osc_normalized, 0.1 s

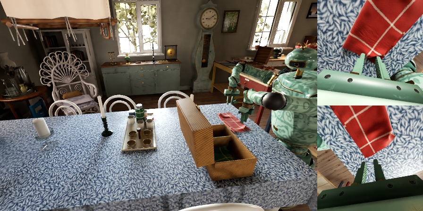R 459 -197 104, 0 0 -100, 100 0 0, 20. L 413 40 69, 0 0 -100, -76 -64 0, 29. Base. Camera 857 1073 683, 16 -88 -44, -99 -17 -3

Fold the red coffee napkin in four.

[0.000, 0.000, 0.000, 0.000, 0.000, 0.000, 0.64, 0.011, -0.020, -0.035, 0.006, 0.002, 0.104, 0.47, 0.000, 0.000, 0.000]
